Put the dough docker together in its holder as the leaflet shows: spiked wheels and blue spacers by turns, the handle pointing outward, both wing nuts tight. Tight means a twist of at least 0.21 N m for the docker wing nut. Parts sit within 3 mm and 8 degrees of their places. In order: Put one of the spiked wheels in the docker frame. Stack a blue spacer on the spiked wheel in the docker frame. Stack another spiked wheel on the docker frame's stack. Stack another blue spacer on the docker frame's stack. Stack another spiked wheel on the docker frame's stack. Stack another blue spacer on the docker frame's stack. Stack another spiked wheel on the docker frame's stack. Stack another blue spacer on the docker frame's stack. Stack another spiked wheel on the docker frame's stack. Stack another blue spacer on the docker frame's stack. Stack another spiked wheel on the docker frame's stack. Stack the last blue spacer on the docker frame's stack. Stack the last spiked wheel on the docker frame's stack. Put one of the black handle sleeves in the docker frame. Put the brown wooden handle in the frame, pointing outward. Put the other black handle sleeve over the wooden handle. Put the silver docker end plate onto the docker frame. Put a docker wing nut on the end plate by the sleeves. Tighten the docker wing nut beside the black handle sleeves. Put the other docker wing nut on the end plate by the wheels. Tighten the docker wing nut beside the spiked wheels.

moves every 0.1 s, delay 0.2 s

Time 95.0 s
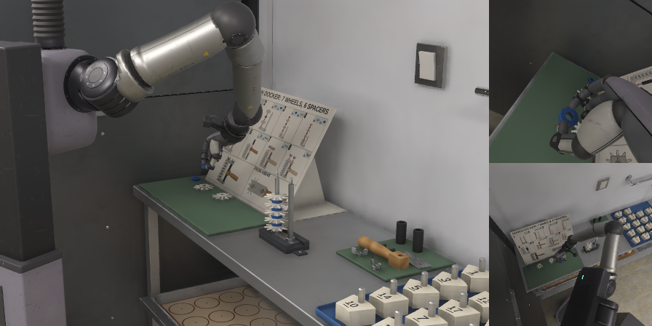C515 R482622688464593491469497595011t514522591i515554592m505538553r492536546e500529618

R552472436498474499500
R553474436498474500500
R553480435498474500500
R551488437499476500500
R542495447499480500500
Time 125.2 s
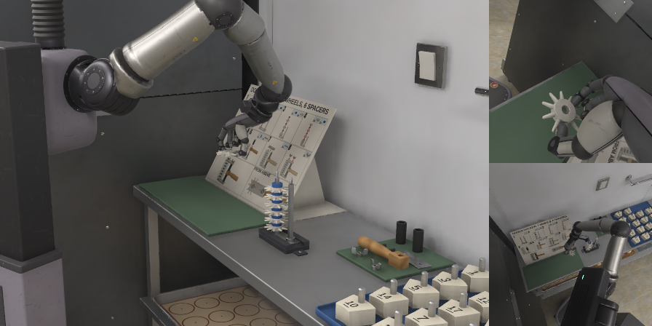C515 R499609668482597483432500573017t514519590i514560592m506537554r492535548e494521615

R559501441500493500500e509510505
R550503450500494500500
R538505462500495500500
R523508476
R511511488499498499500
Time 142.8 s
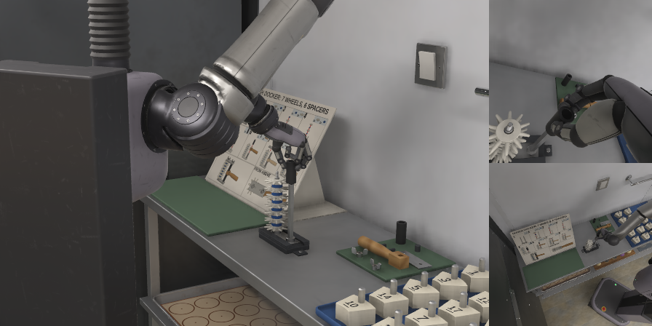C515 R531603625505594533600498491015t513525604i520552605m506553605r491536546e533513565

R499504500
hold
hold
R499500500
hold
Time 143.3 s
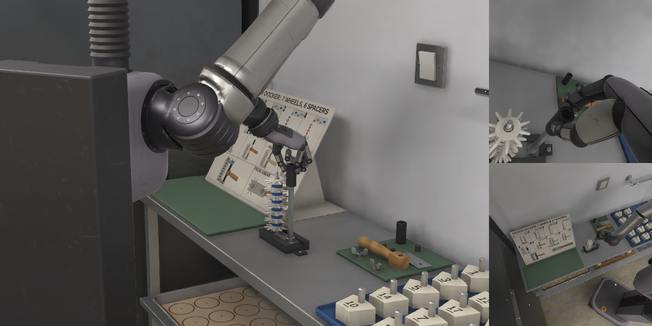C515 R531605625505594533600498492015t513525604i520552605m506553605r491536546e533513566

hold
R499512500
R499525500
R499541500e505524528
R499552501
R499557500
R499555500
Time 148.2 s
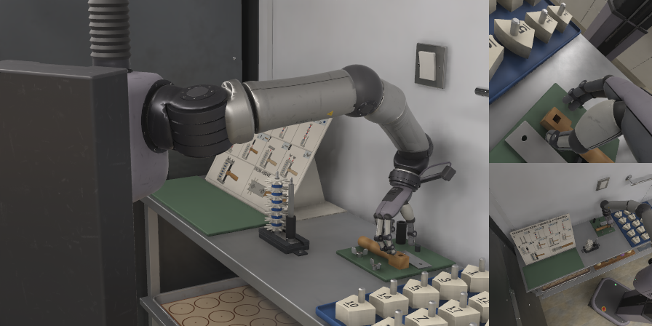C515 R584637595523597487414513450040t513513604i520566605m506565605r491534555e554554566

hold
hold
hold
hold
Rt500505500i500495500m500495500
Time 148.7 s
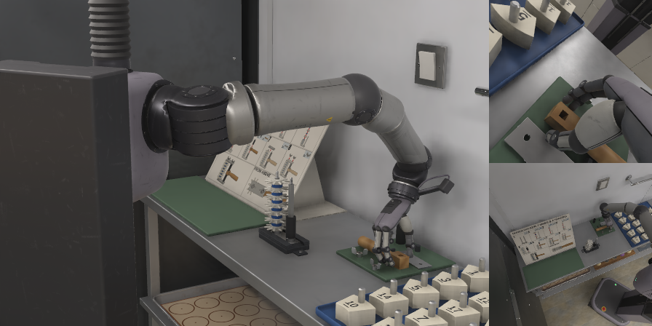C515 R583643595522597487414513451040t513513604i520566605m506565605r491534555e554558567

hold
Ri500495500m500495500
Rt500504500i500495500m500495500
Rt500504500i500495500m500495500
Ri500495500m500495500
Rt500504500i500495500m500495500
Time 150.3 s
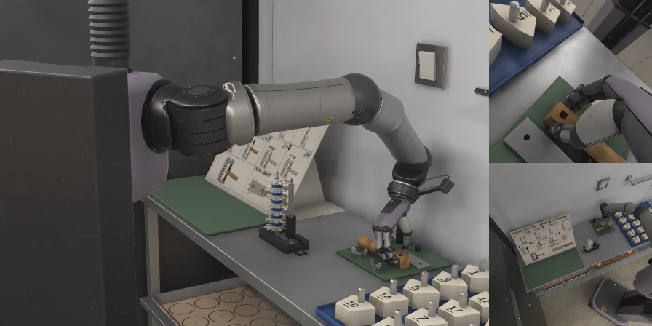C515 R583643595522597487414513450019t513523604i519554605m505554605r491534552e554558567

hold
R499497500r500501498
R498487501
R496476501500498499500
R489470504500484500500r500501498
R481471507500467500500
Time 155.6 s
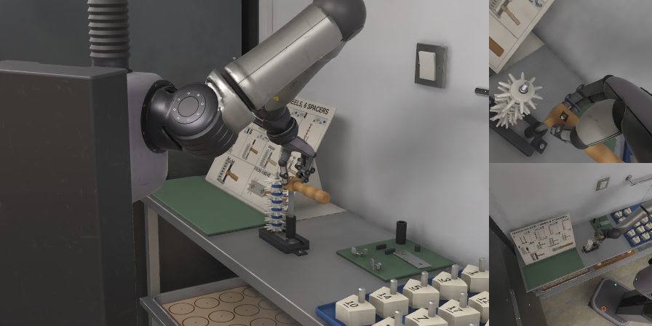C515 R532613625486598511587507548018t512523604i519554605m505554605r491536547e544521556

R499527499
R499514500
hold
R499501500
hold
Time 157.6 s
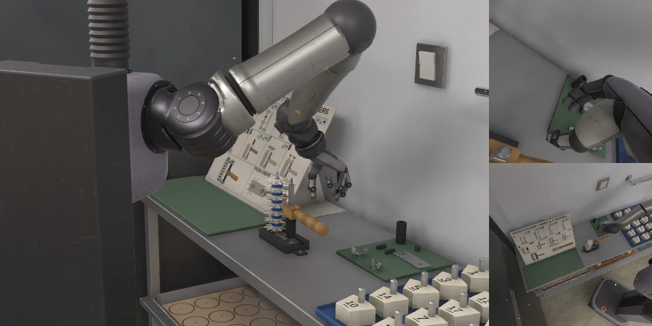C515 R552618622491598516598506519037t512515605i519564606m505564606r491534555e548526553

R576515510500544496500
R571516510500542496500
R554519508500531496500
R535520505500519497500
R517515502
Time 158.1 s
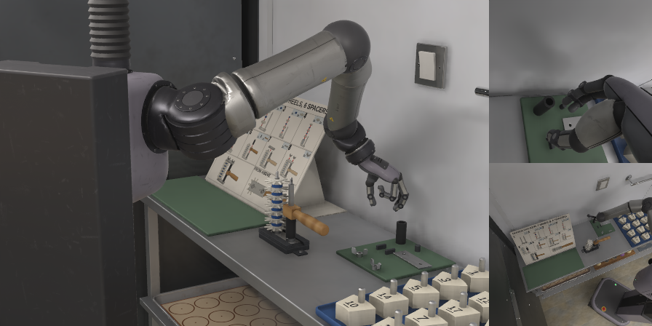C515 R584625626505599516591502459037t512515605i519564606m505564606r492534555e548535567

hold
hold
hold
hold
R499507500
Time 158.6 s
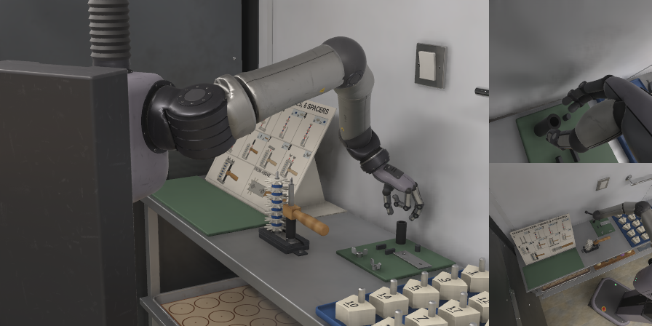C515 R591630627509598515586500449037t512515605i519564606m505564606r492534555e548543574

R500515500
R500520501
R500520501
R499513501
hold
hold
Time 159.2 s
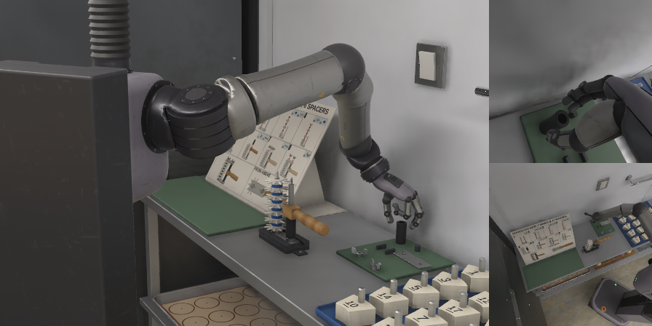C515 R591636627509598515586500449037t512515605i519564606m505564606r492534555e548546576

R499500499
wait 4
R499498499
hold
hold
hold
Rt500505500i500495500m501495500
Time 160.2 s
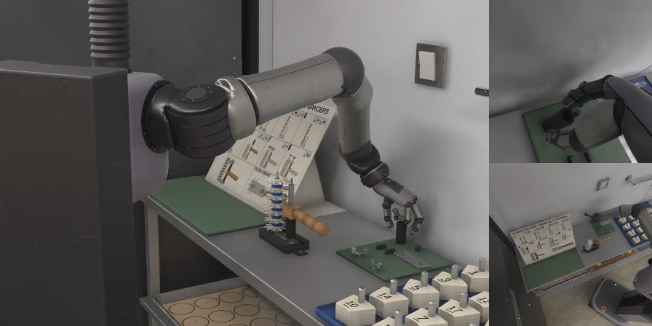C515 R591637627509598515586500449037t512515605i519564606m505564606r492534555e548548576

Rm501494500
Rt500505500i500494500m500494500
Rt500505500i500494500m500494500
Rt500504500i500494500m500494500
Rt500505500i500494500m500494500
Rt500505500i500494500m500493500
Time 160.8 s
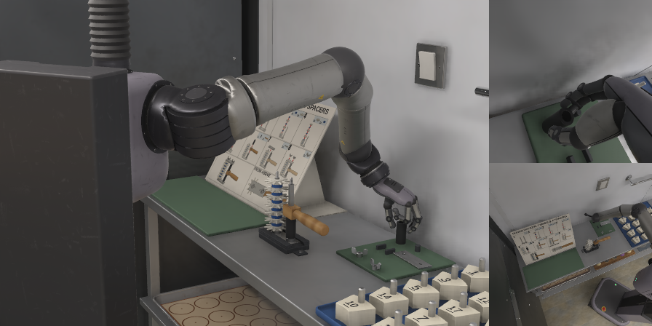C515 R591637627509598515586500449024t513520605i519557606m505557606r492534555e548547576

Rt500500499i500494500m500498499
hold
Rt500507498i500498499m500496498
Rt501513497i500498498m500494498r500500498
Rt501512498
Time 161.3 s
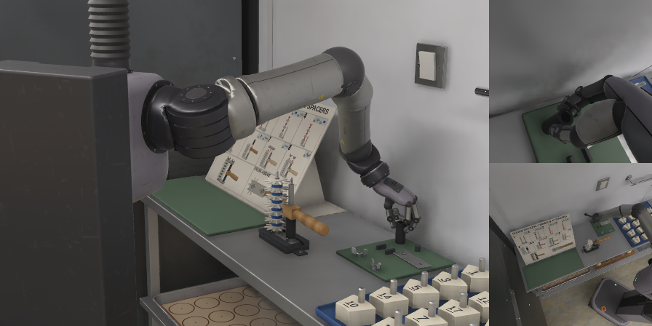C515 R591637627509598515586500449017t513522605i520550606m505552606r492534555e548547576

Rt501510498i499497499r500500497
Ri499496499m499494498
Rr500500498
Rr500500498
Rt500510498r500500498
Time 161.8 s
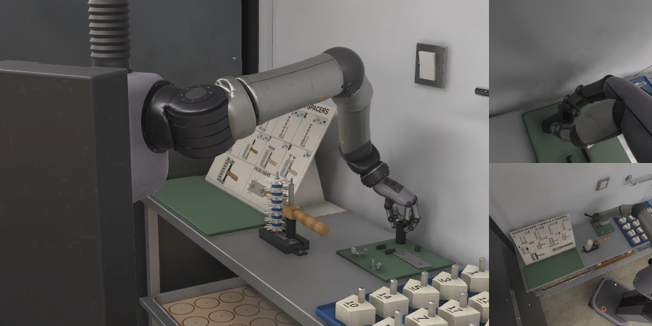C515 R591637627509598515586500449015t513524604i520551605m506552606r492534553e548547576

Rr500500498
Rr500500498
R498493499t500511497i499495498r500501498
R496483499m500493497r500501498
R486470498500497500500
R470459497499492500500r500501499
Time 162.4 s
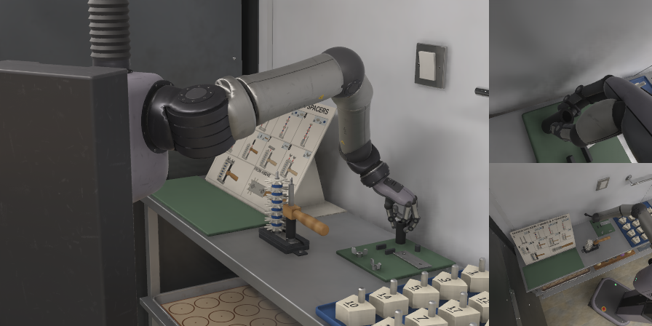C515 R591637627509598515586500449015t513524605i520550605m505552606r492534549e548547576

R454452495499487500500
R444449494499484500500t501513497r500501499
R439447493499482500500t501513496
R438447493499481500500
R436448493498481501500
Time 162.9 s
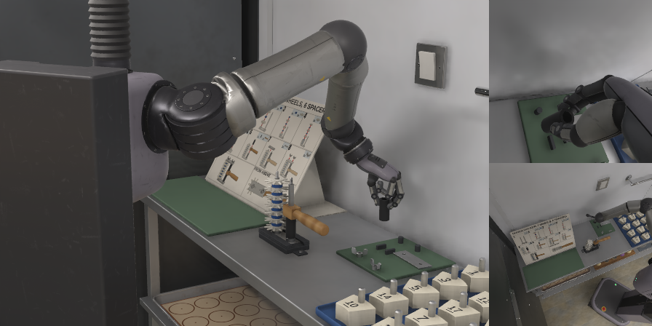C515 R581624626508599515591500458014t513524605i520550605m505551606r492536547e547533568

R434450493498481501500
R431458492498481500500e487473477
R428470492499480500500
R432483492499482500500
R443492494499485500500
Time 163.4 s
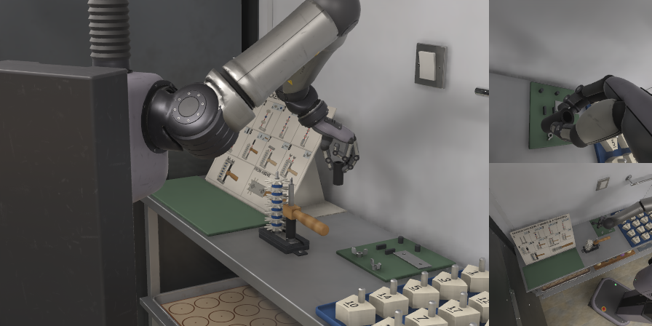C515 R553601623503599515599499486014t513524604i520550605m505551606r492536547e542518557

R460498496499489500500
hold
R490500499
hold
hold
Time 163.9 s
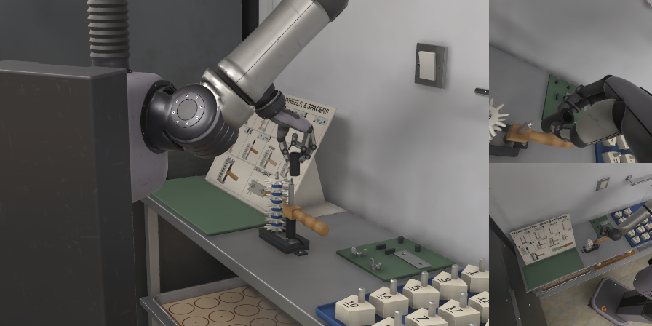C515 R532597620501599515600499505014t513524604i520550605m505551606r492536547e537513556

hold
hold
hold
R499500501
hold
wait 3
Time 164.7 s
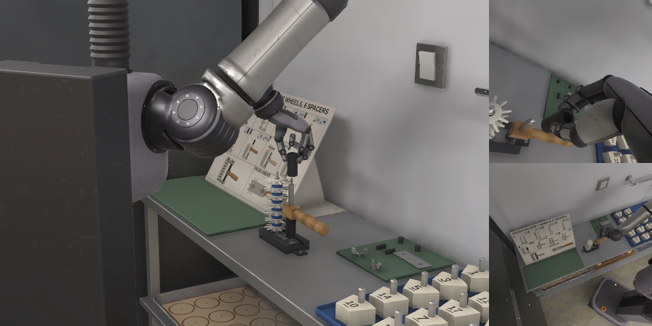C515 R531597620500599515600499506014t513524604i520550605m505551606r492536547e537513557

R498500509497500500500
R498501516496500501500
R498505518496500501500
R498509513497500500500
R499512507
R499513502
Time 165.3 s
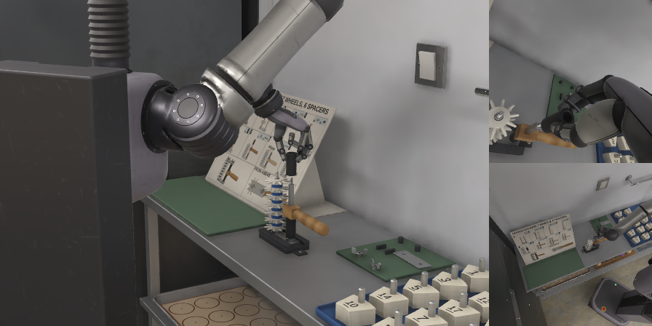C515 R531598624499599511600500506014t513524604i520550605m505551606r492536547e536514561

hold
R499505500
hold
hold
hold
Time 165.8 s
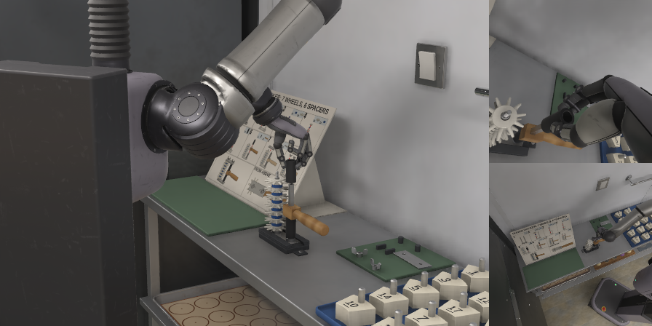C515 R531602626500599510600500506014t513524604i520550605m505551606r492536547e535515565

R499500500
R499502499
R499504499t500512497
R499505500
R499504500
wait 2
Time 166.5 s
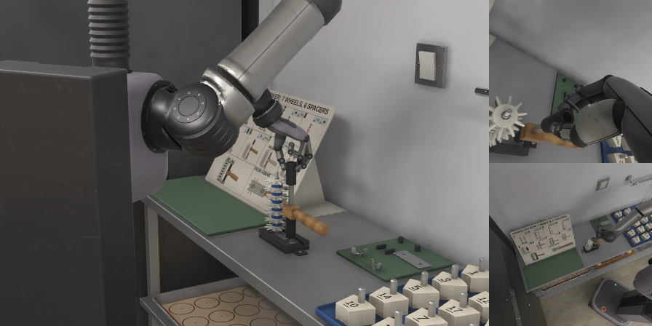C515 R531604626500599510600500506014t513524605i520550605m505551606r492536547e535516566

hold
R499507500
R499515500500500501500
R499523500
R499526500
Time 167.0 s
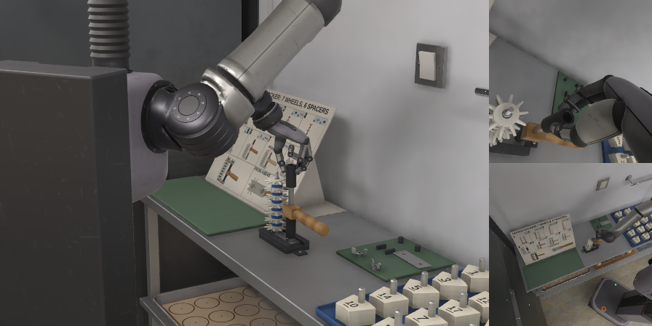C515 R531605626500599510600500506014t513524605i520550605m505551606r492536547e536516566

R499523500
R499517500
R499509500
hold
hold
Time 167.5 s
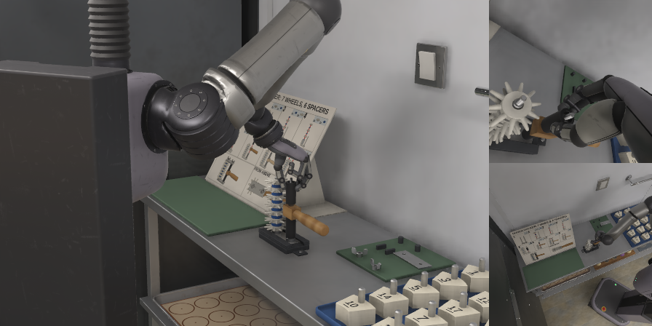C515 R531615626499599510600501506014t513524605i520550605m505551606r492536547e536520571

hold
Rt499509497i500497499m500494497
Rt500503499i500499500m500498499
R499498500t500499500i500501500m500501500
R499496500t500498500i500502500m500502500
R499488500t500497500i500504500m500503500
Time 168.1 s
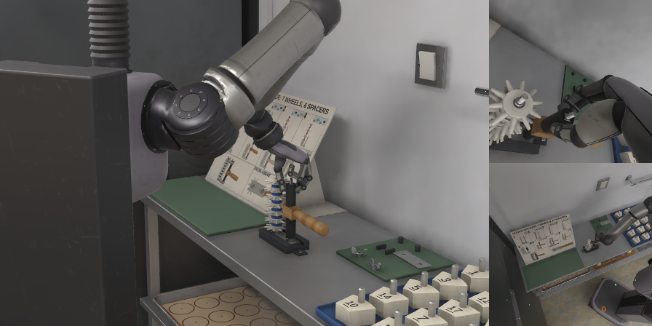C515 R531615626499599510600501506015t513524604i520550605m506552606r492536547e536521572

R499480500t500496500i500505500m500504500
R499474500500498500500t500493500i500510500m500510500r500499504
R499473500500494500500t500495500m500508499r500498505
R499479500499481500500t500497500r500498506
R499487500500467500500r500499505
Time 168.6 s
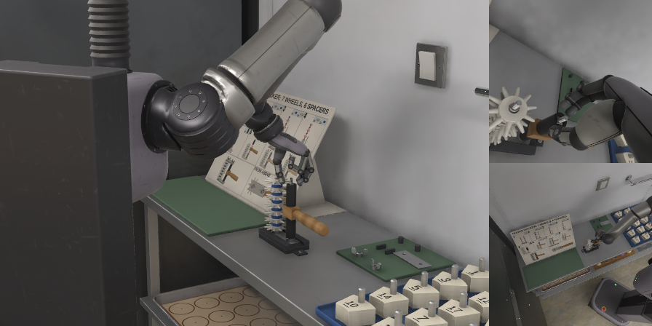C515 R531610626499599510600501506026t513519605i520557605m506557606r492536547e536518569

R500494500500455500500
R500497500500450500500r500500502
R499499500500455500500
R498499500500464500500r500500501
R498500500500477500500
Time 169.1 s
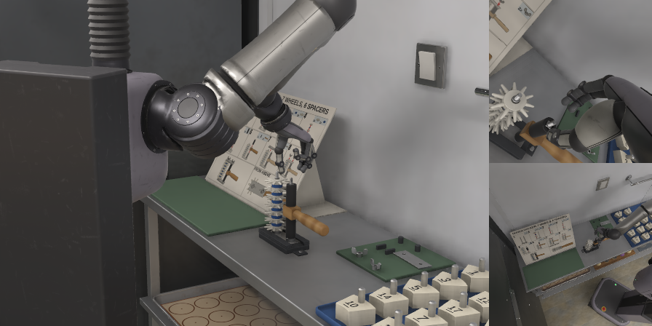C515 R531605626494600508587501549035t512516605i520562605m506563605r492534555e541517555

hold
hold
hold
hold
hold
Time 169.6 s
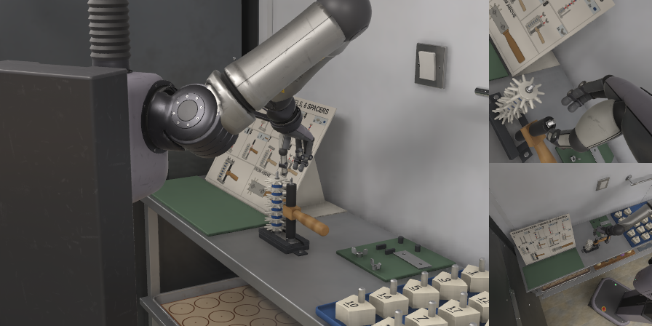C515 R531605626492600506566501575035t512515605i520562605m506563605r492534556e545520547

R499499500t500498500i499504501m499496499
Rt500490501i497513502m499484489
Rt500481500i495518500m499477475
Rt500478499i495521498m500479463
Rt500483498i495515497m501489472
Rm501498485
Rm500500493
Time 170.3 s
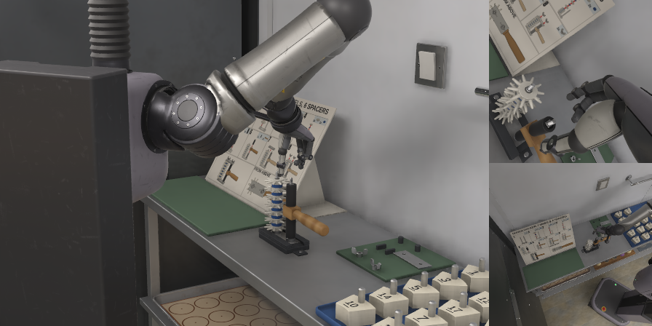C515 R531605626492599506566501575048t512499605i516581606m504540580r492534556e545520547

hold
R501500500t500503501i500496501
R508504497500502499500t501508500i500490499e505506496
R519510493499504498500t500511496i500489496e508510493
R535519486498507497500t500512490i500486487
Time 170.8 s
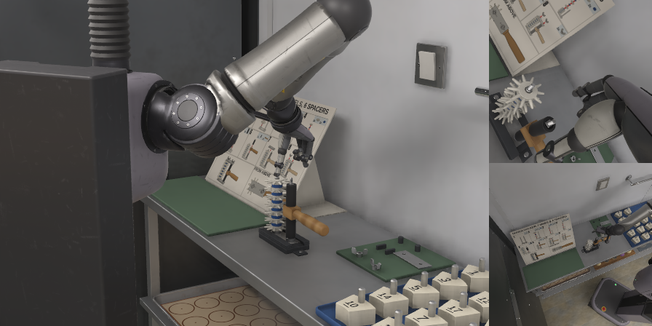C515 R531605626492599506566501575059t512491604i513588604m505537563r492534556e545520547

R549527481497510497500t500512487i500489488
R558533477496512496500t500510491i500493493
R563535476496513496500t500503499i500499500m500500499r500500499
R565536475495513495500t499499499i500499499m500499500r499500500e513523491
R566536475495513495500t500499500i500501499r500500499
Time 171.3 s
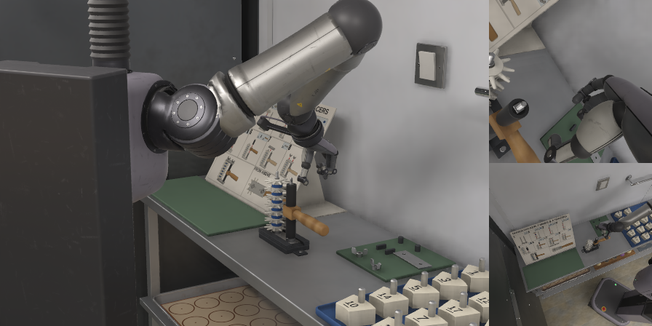C515 R546613620495600504573501568031t513509593i513568592m505537563r492534556e549526543

R566536474495513496500t500503498i500498498m500500499
R565536474495513496500t500502498i500499499m500501500r501500500
R564536475495513496500t500500499i500498499e509523506
R560535477495513496500t500502500i501495499m500500499r500500499e508523510
R546533482496510497500t500501499i500500501m500499500r500500501
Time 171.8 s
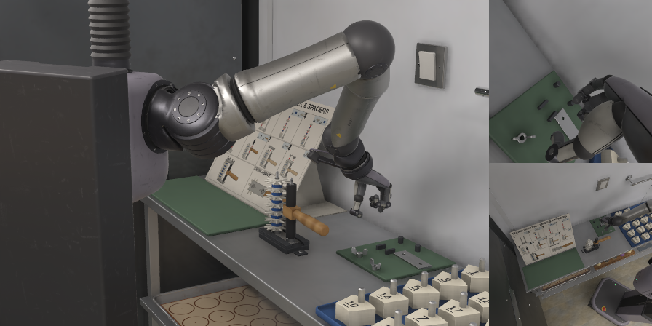C515 R574628610501600497585501553028t513511592i513567591m505537562r492534555e554534541

R529529488i500501500
R514519494m500500501
Ri500501500
hold
hold
